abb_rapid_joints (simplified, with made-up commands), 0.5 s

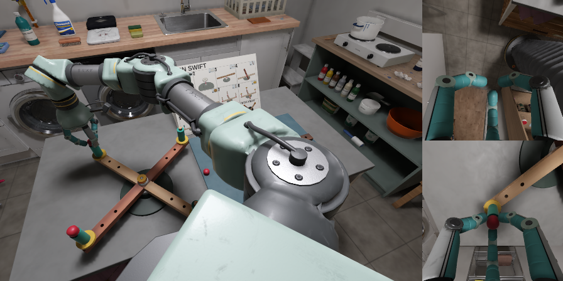R joints 84 30 -86 57 -128 106 64, 637 -272 141, 0 0 -100, -34 94 0, 24, tips 0 -20 146, 18 10 146, -18 10 146. L joints 120 65 -105 123 -111 114 -69, 381 319 295, 0 0 -100, 3 -100 0, 22, tips 0 19 133, 17 -10 133, -16 -9 133. Torso joints 450. Base. Head -61 47. Camera 66 -69 636, 33 -59 -73, -87 -49 0
T_ROB_R: MoveAbsJ [84.0,29.9,-86.3,56.8,-128.1,105.7,63.6], v10, fine, tool0;
T_ROB_R: g_MoveTo 24.3;
T_ROB_R: Set_thumb [0.0,-19.7,146.4];
T_ROB_R: Set_index [17.6,10.1,146.3];
T_ROB_R: Set_middle [-17.7,10.3,146.4];
T_ROB_L: MoveAbsJ [119.7,65.0,-105.1,123.1,-111.0,114.2,-69.2], v10, fine, tool0;
T_ROB_L: g_MoveTo 22.3;
T_ROB_L: Set_thumb [0.0,18.9,132.8];
T_ROB_L: Set_index [17.0,-9.6,132.7];
T_ROB_L: Set_middle [-16.4,-9.5,132.9];
Set_torso [450.4];
Set_base [0.0,0.0,0.0];
Set_head [-60.6,47.0];

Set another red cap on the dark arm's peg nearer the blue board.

T_ROB_R: MoveAbsJ [86.3,31.0,-86.9,58.6,-127.8,108.0,62.7], v20, fine, tool0;
T_ROB_R: g_MoveTo 28.4;
T_ROB_R: Set_thumb [0.0,-22.2,146.4];
T_ROB_R: Set_index [19.3,11.1,146.3];
T_ROB_R: Set_middle [-19.1,11.5,146.4];
T_ROB_L: g_MoveTo 22.4;
T_ROB_L: Set_thumb [0.0,19.4,133.1];
T_ROB_L: Set_index [16.9,-9.5,132.7];
T_ROB_L: Set_middle [-16.3,-10.1,133.2];
Set_base [-0.2,-0.1,0.0];
